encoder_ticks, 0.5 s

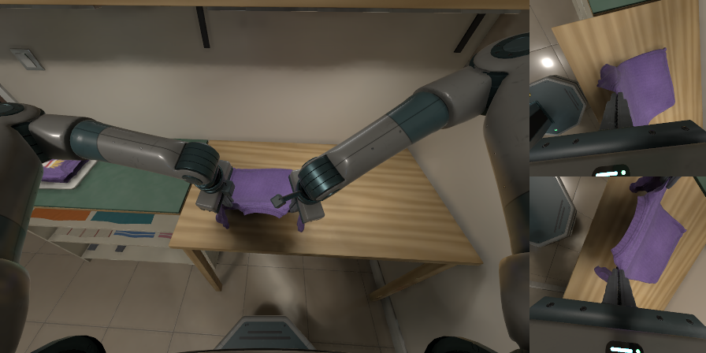R joints 104 25 -123 137 -123 67 16, 477 -92 160, 34 7 -94, 91 24 34, 3. L joints 89 36 -102 135 63 -81 -2, 492 117 169, 29 -7 -95, 93 -23 30, 3. Torso joints 770. Base. Head 0 48. Camera 134 1 693, 67 0 -74, 0 -100 0
3237,2334,646,3609,650,2815,2230,3,3061,2461,887,3580,2761,1128,2022,3,770,0,0,2048,2049,2594

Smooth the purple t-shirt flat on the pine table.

3241,2348,641,3597,655,2802,2205,5,3061,2451,891,3560,2766,1132,2013,3,770,-7,4,2048,2050,2593
